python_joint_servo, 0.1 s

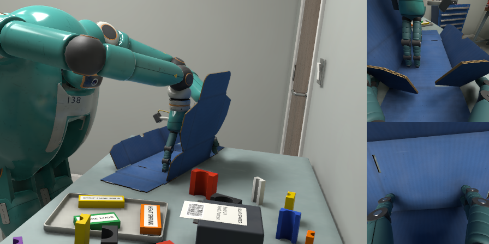R joints 94 30 -82 83 84 -78 -16, 486 5 16, 7 1 -100, 1 100 1, 126, tips 0 -76 145, 12 74 146, -12 74 146. L joints 50 66 -57 95 142 -47 -3, 446 128 28, 3 -90 -43, -100 1 -7, 126, tips 0 96 130, 12 -104 128, -12 -97 132. Torso joints 474. Base. Camera 1015 -1120 393, -41 89 -21, 89 44 9
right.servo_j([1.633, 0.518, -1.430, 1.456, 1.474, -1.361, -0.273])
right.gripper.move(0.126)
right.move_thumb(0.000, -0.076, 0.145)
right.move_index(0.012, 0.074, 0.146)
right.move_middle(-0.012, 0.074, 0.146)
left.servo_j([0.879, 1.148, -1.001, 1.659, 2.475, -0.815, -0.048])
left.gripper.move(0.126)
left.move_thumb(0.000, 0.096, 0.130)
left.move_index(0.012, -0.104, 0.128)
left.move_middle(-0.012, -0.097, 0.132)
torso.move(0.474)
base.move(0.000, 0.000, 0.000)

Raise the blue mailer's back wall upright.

right.servo_j([1.623, 0.510, -1.443, 1.446, 1.459, -1.353, -0.258])
right.gripper.move(0.117)
right.move_thumb(0.000, -0.065, 0.149)
right.move_index(0.012, 0.059, 0.151)
left.servo_j([0.879, 1.157, -0.998, 1.687, 2.472, -0.783, -0.022])
left.move_thumb(0.000, 0.099, 0.129)
left.move_index(0.012, -0.101, 0.130)
left.move_middle(-0.012, -0.099, 0.131)
torso.move(0.473)
base.move(0.000, 0.000, -0.001)
